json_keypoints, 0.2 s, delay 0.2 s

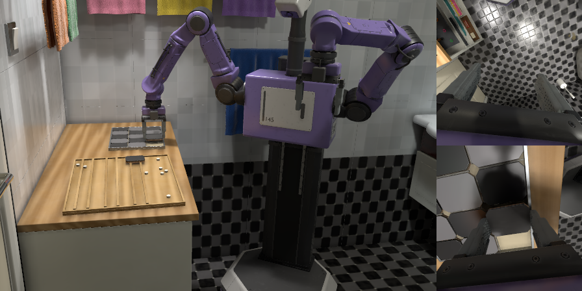R 147 -555 35, 0 0 -100, -56 83 0, 69. L 485 172 318, 0 0 -100, 0 100 0, 94. Base. Camera 1651 367 597, -87 -36 -33, -39 92 3
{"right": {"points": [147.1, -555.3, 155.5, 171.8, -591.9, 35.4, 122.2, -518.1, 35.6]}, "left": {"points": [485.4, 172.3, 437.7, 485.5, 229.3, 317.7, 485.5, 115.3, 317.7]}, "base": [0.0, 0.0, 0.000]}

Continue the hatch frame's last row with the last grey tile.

{"right": {"points": [146.7, -554.6, 147.4, 173.8, -595.7, 27.3, 119.6, -513.0, 27.5]}, "left": {"points": [485.5, 172.4, 437.5, 485.6, 229.4, 317.5, 485.6, 115.4, 317.5]}, "base": [0.1, 0.0, 0.000]}
